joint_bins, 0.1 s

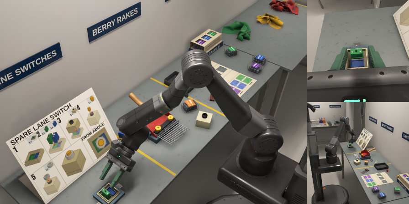R joints -41 49 79 78 39 70, 446 502 87, -1 81 -59, 100 2 0, 47. Torso joints 437. Base. Camera -202 979 1183, 49 -57 -66, -76 -65 0

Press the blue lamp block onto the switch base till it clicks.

135 124 128 115 136 135 143 128 128 128 128
